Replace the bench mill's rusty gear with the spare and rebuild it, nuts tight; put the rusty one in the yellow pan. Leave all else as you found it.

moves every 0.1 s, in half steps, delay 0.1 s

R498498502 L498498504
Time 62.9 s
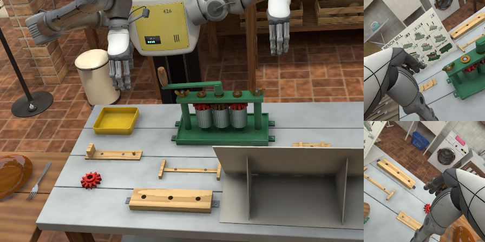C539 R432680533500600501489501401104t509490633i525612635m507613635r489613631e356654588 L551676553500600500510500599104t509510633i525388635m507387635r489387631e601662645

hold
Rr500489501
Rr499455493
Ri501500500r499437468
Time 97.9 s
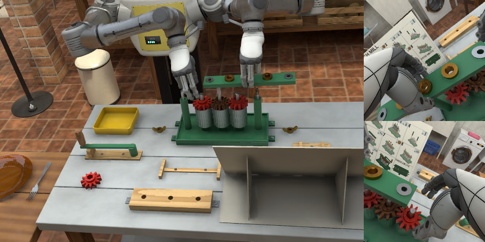C539 R487705538518598498487501401079t511504634i526599636m507599636r489543570e394664578 L532695530501600501517499599042t514479634i525421636m506421635r489453560e594673617

R573544491501494526500e614514510 L596488490t504458484
R555536494500496520500 L586488489t504458484
R537530496499498514500 L573488491t504458484e508488525
R522526498499498508500 L551490495t504458484e504490517
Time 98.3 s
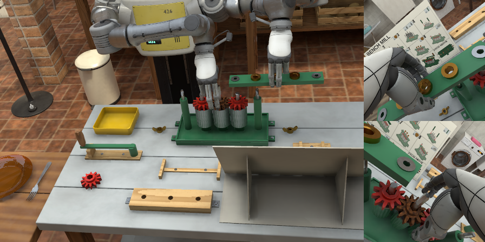C539 R500714536503600500490500400080t511503634i526599636m507599636r489543571e414665580 L551695527501600501517499599042t514479634i525421636m506421635r489453560e597669626

R512522499499498506500 L530488499t504458484e501496506
R504512502 L512490501t504458484
R500502504 L502490502498500498500t504458485
Lt503458485
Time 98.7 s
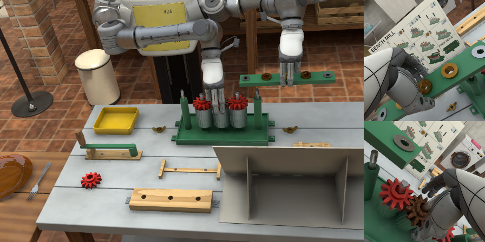C539 R501717536500600500491500400080t511503634i526599636m507599636r489543571e417667580 L556694527501600501517499599042t514479634i525421636m506421635r489453560e598668628

Lt503458484
Lt503458484
Lt503458484
L496490504t503458485
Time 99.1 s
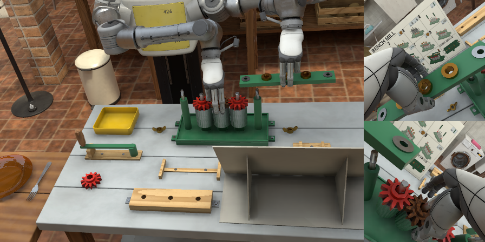C539 R501717536500600500491500400080t511503634i526599636m507599636r489543571e417667580 L556694527502600501517499599042t514479634i525421636m506421635r489453560e598668628

Lt503458485
Lt503458484
Lt503458484
Lt503458484
Lt503458485
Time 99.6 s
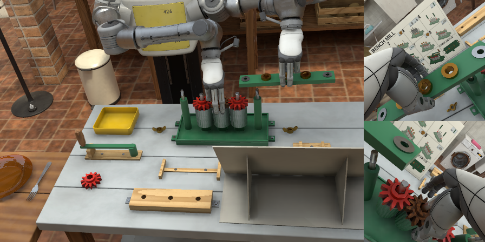C539 R501717536500600500491500400080t511503634i526599636m507599636r489543571e417667580 L555694527501600501517499599042t514479634i525421636m506421635r489453560e598668628

Rt501503500i500497500m500497500 Lt503458485
R497498506t501507500i500494500m500493500 Lt503458485
Rt502510500i500491500m500490500 Lt503458484
Rt502511500i500490500m500489500 Lt502458484
Rt502511500i500489500m500489500 Lt502458485
Rt502510501i500489500m500489500 Lt502458485
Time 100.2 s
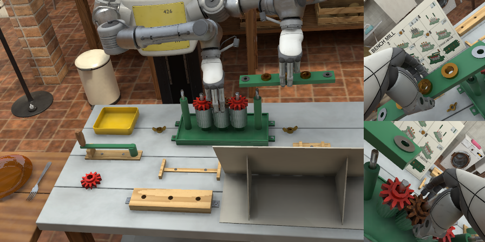C539 R501717536500600500491500400058t513514634i526588636m507587636r489543571e417667580 L555694527501600501517499599042t514479634i525421636m506421635r489453560e598668628

Rt501505501i500489500 Lt502458485
Rt500502500i499498500m500498499 Lt502458484
R500498504500498500500t501513498i499496499m500495498r500500498 Lt502458484
Rt502523495i499492498m500491496r500500497 Lt502458485
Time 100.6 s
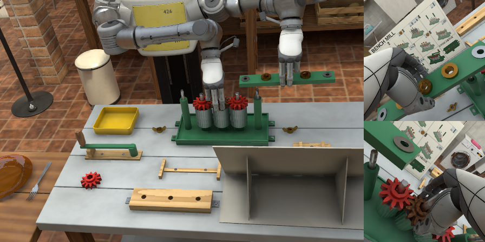C539 R501717536500600500491500400051t513515635i525583636m507582636r489543571e417667580 L555694527501600501517499599042t514479634i525421636m506421635r489453560e598668628

R498498504t502526495i499489498m499489497r500500497 Lt502458485
Rt502526495i499486498m499486497r500500497 Lt502458485
Rt502526495m499486497r500500497 Lt502458485
Rt502526495r500500497 Lt502458485
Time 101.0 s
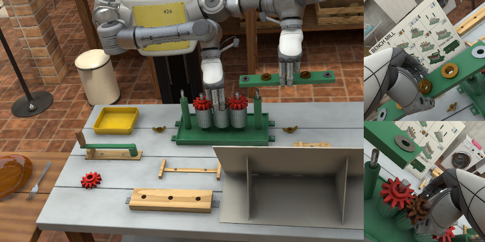C539 R501717536500600500492500400048t513517634i525582635m507581635r489544567e417667580 L555694527501600501517499599042t514479634i525421636m506421635r489453560e598668628

R498486504t502526495r500501497 Lt502458485
R498472504t502525495r500501497 Lt502458485
R498454504t501525495r500501497 Lt502458485
R498442504t501525495r500501497 Lt501458485
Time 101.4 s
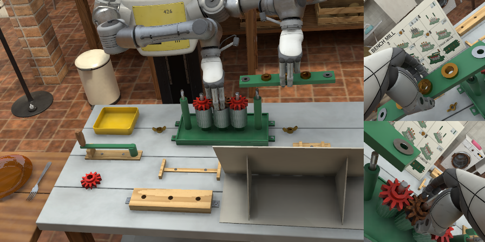C539 R501714536500600500492500400047t513518634i525581636m507580636r489544564e417664581 L555694526501600501517499599042t514479634i525421636m506421635r489453560e598668628

R498436504t501525494 Lt501458485
R496438504t501525494r500501498 Lt501458485
R498438504t501525494r500501499 Lt501458485
R496438504t501525495r500501499 Lt501458485
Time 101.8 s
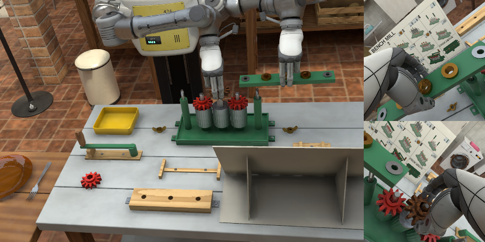C539 R502701536500600500492500400047t513518634i525581636m507580636r489546561e418658582 L555694527501600501517499599042t514479634i525421636m506421635r489453560e598668628

R475442510500494500500t501525495 Lt501458485
R448452517498488500500t501525495 Lt501458485
R419474524498484500500t501525495e409504481 Lt501458485
R398498530500482500500t501525495 Lt501458485
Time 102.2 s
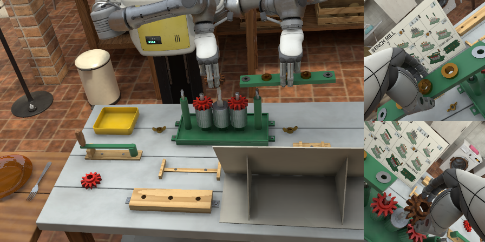C539 R495692538500600499497499400047t513518634i525581636m507580636r489546560e406653581 L556694527501600501517499599042t514479634i525421636m506421635r489453560e598668628

R388518533502482500500t501525495 Lt501458485
R388524535502484500500t501525495 Lt501458485
R390524535502484500500t501525495 Lt501458485
R390524535502484500500t500525495 Lt501458485
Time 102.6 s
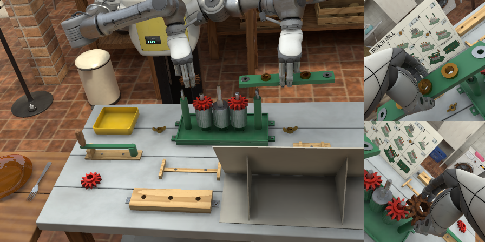C539 R473696544500600499510499400047t513517634i525581636m507580636r489546560e380658580 L555694527501600501517499599042t514479634i525421636m506421635r489453560e598668628

R388524535502484500500t500525495i500489498 Lt501458485
R388526535502484502500t500525495e385538525 Lt500458485
R388526533502484502500t500525495 Lt500458485
R388526533502484500500t500525495 Lt500458485
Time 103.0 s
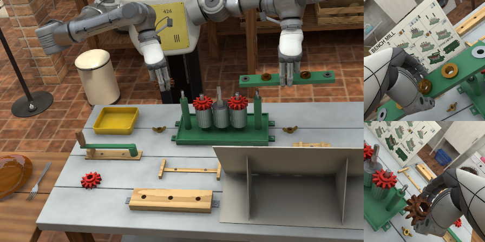C539 R450702550500600499521499402047t513517634i526581636m507580636r489546560e354665585 L555694527501600501517499599042t514479634i525421636m506421635r489453560e598668628

R388524535502484500500t500525495 Lt500458485
R388526535502484500500t500525495 Lt500458485
R394536533502484502500t500525495 Lt500458485
R398548530502484500500t500525495 Lt500458485
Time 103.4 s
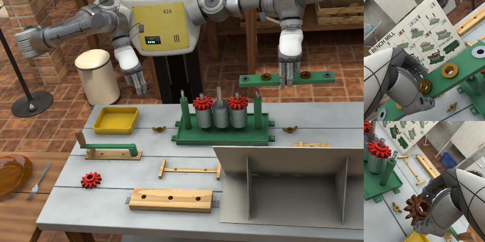C539 R427708557500600499533499406047t513518634i526581636m507580636r489546560e331672599 L555694527501600501517499599042t514479634i525421636m506421635r489453560e598668628

R409564527500484500500t500525495 Lt500458485
R419576524500482500500t500525495 Lt500458485
R432582521502484500500t500525495 Lt500458485
R442582518502486500500t500525495 Lt500458485
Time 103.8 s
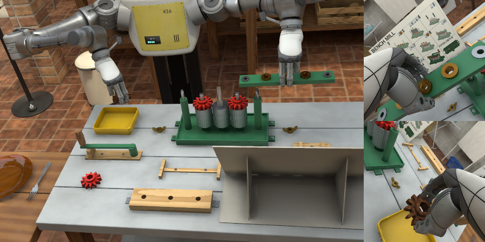C539 R408725562500600500546500411047t513518634i526581636m507580636r489546560e314681616 L555694527501600501517499599042t514479634i525421636m506421635r489453560e598668628

R458564514500490500500t500525495 Lt500458485
R473542511500494500500t500525495 Lt500458485
R485518507500496500500t500525495 Lt499458485
R493504505t500525495 Lt499458485
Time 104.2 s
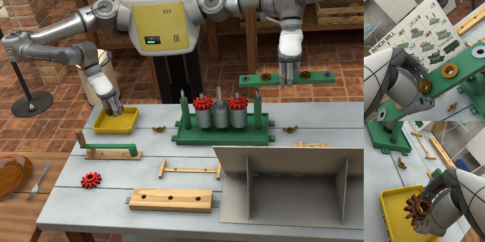C539 R401735564500600500551500414047t513517634i526581636m507580636r489546560e309686623 L555694527501600501517499599042t514479634i525421636m506421635r489453560e598668628

Rt500525495 Lt499458485
Rt500525495 Lt499458485
Rt500525495 Lt499458485
R500506502t500525495 Lt499458485
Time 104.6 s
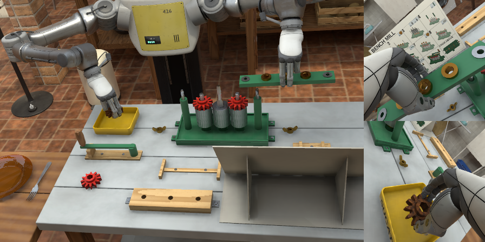C539 R401735564500600500551500414047t513517634i526581636m507580636r489546560e309686623 L555694527501600501517499599042t514479634i525421636m506421635r489453560e598668628

R502520500t500525495 Lt499458485
R502536500t500525495 Lt499458485i498522494
R500544502t500525495 Lt499458485
R500540504t499525495 Lt499458484m500521492
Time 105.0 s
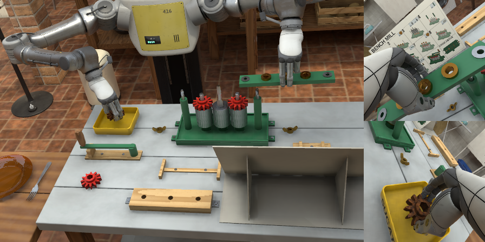C539 R402743564500600500551500414047t513517634i526581636m507580636r489546560e310690623 L555694527501600501517499599042t514479634i526421636m506421635r489453560e598668628

R498526504t499525495 Lt499458484
R498512504t499525495 Lt499458485
Rt499525495 Lt499458485
Rt499525495 Lt499458485
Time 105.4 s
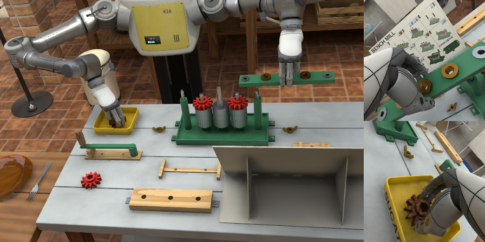C539 R402747564500600500551500414047t513517634i526581636m507580636r489546560e310692623 L555694527502600501517499599042t514479634i526421636m507421635r489453560e598668628

Rt499525495 Lt499458485
R498498504t499522496i500491498m499489497 Lt499458485
Rt500509499i500496499m500496499 Lt499458485
R498496502t500499500i500501500m500501500 Lt499458485
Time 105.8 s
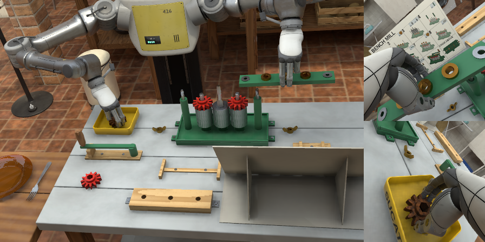C539 R402747564500600500551500414047t513517634i526581635m507580636r489546560e310693623 L555694527502600501517499599042t514479634i526421636m507421635r489453560e598668628

R498494502 Lt499458485
Rt500499500i500501500m500501500 Lt499458485
R498486504i500501500m500501500 Lt499458485
R498476502t500499500i500502500m500502500 Lt499458485
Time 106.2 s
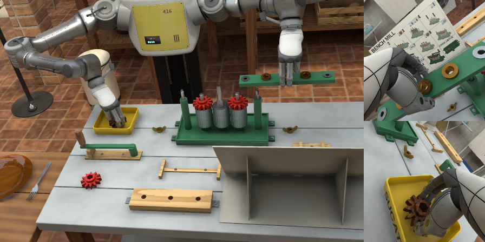C539 R402745564500600500551500414052t513515634i526583636m507582636r489546560e310692623 L555694527502600501517499599042t514479634i526421636m507421635r489453560e598668628

R496466496500506500500t499496500i500506500m500507500r500499502 Lt499458485
R495460485500514500500t499493500i500509500m500509500r500499506 Lt499458485
R493446471500524500500t499492500i500510500m500511500r500499507 Lt499458485
R492432461500532500500t499491500i500510500m499511500r500499506 Lt499458485
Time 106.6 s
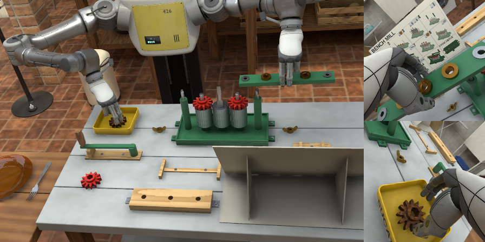C539 R401738560500600500542500409067t512508634i526592636m507591636r489545565e311688621 L555694527502600501517499599042t514479634i526421636m507421635r489453560e598668628

R489430455500538500500t499494500r500499505 Lt499458485
R489436453498538500500t500497500r500499504 Lt498458485
R489450451498536500500r500499503 Lt498458485
R489466451500532500500 Lt498458485
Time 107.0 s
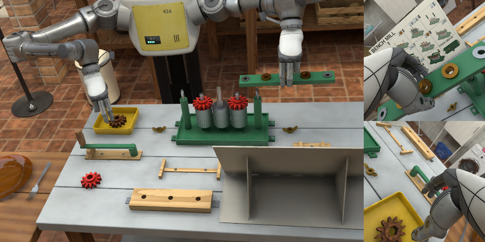C539 R399724549501600500513500401080t511503634i526598636m506599636r489544571e316682614 L555694527502600501517499599042t514479634i526421636m507421635r489453560e598668628

R486482444500532502500 Lt498458485
R483492432498536502500 Lt498458485
R482506424498538502500 Lt498458485
R482518418498538500500 Lt498458485
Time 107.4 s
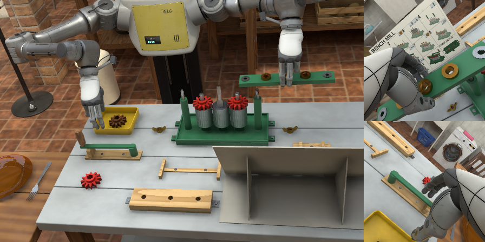C539 R396723536500600501491501400080t511503634i526598636m506599636r489543571e323681606 L555694527502600501517499599042t514479634i526421636m507421635r489453560e598668628

R482526416498538500500 Lt498458485
R482528416498538500500 Lt498458485
R480528416498538502500 Lt498458485
R480528416498538502500 Lt498458485
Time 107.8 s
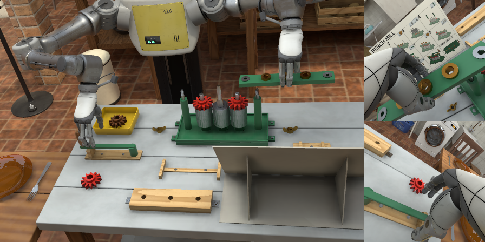C539 R392730515500600501461501408080t511503634i526599636m506599636r489543571e333683596 L555694527502600501517499599042t514479634i526421636m507421635r489453560e598668628

R480528418498538502500 Lt498458485i498522494
R482528418498538502500 Lt498458485
R483528428498536502500 Lt498458485
R486524440498534500500 Lt498458485
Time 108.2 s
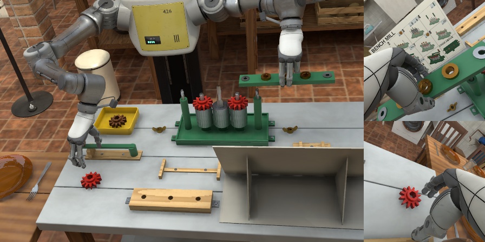C539 R389735499500600501437501422080t511503634i526599636m506599636r489543571e346685587 L555694527502600501517499599042t514479634i527421636m507421635r489453560e598668628

R488520457496526500500 Lt498458485
R491520471496518502500 Lt498458485
R492522479498514502500 Lt499458485
R493522485498510502500 Lt499458485
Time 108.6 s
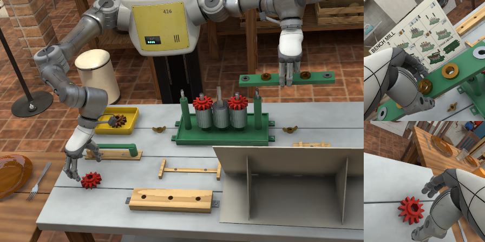C539 R388739493500600501428501431080t511503634i526599636m506599636r489543571e355687583 L555694527502600501517499599042t514479634i527421636m507421635r489453560e598668628

R497514492498506500500 Lt499458485
Lt499458485
Lt499458485
R498498504 Lt499458485
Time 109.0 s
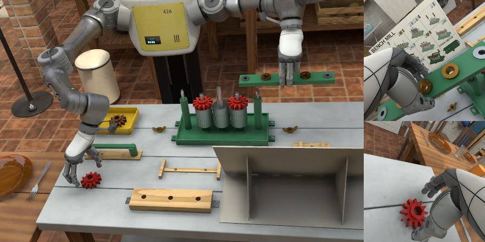C539 R388741491500600500426500433080t511503634i526599636m506599636r489543571e357688582 L555694527502600501517499599042t514479634i527421636m507421635r489453560e598668628

Lt499458485
Lt499458485
R500504504t500501500i500498500m500498500 Lt499458485
R500516502500500500500t501504500i500496500m500496500 Lt499458485
R498526502 Lt499458485
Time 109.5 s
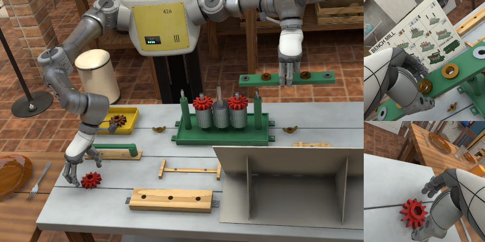C539 R388743491500600500426500433077t511504634i526597636m506597636r489543571e357689582 L555694527502600501517499599042t514479634i527421636m507421635r489453560e598668628

R498530502t500499500i500501500m500500499 Lt499458485
R498526504t500507500i499497500m500496499r500500499 Lt499458485
R498512504t500501500i500499500m500499500r500500501 Lt499458485
Rt500507500i500497500m500496500r500500499 Lt499458485
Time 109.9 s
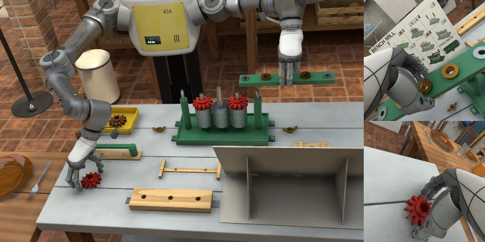C539 R388748491500600500426500433072t511507634i525595636m506595635r489543571e357691582 L555694527502600501517499599042t514479634i527421636m507421635r489453560e598668628

R498500504t500514500i500493500m500493500r500500497 Lt499458485
Rt500498500i500501500m501500500r501500500 Lt499458485
Rt500499500i500500499m500499500r500500501 Lt499458485
Rt500500499i500498499m500498500 Lt499458485
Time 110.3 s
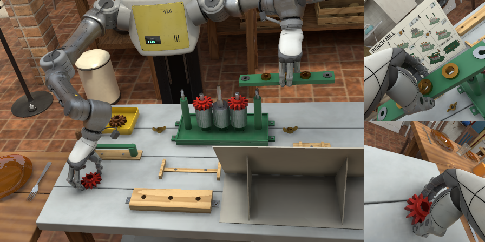C539 R388748491500600500426500433065t512511634i526592635m507592635r490543571e357691582 L555694527502600501517499599042t514479634i527421636m507421635r489453560e598668628

Rt501506500i500492500m500493500 Lt499458485
Rt502509500i500490500m500490500 Lt499458485
Rt502511500i500489500m500488500 Lt499458485
Rt502511500i500501500m500489500 Lt499458485
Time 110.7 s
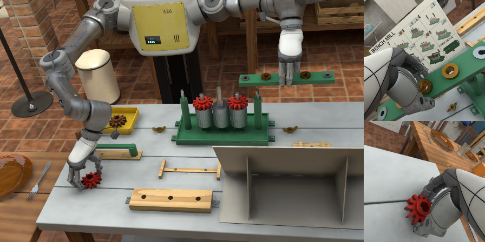C539 R388748491500600500426500433052t513515634i526584635m507583635r489544571e357691582 L555694527501600501517499599042t514479634i527421636m507421635r489453560e598668628

Rt500502500i500499500m499500500 Lt499458485
Rt501512499i499495500m500497499r500500498 Lt499458485
Rt501520496i499489498m500493497r500500497 Lt499458485
Rt502525495i499487498m500489497r500500497 Lt499458485
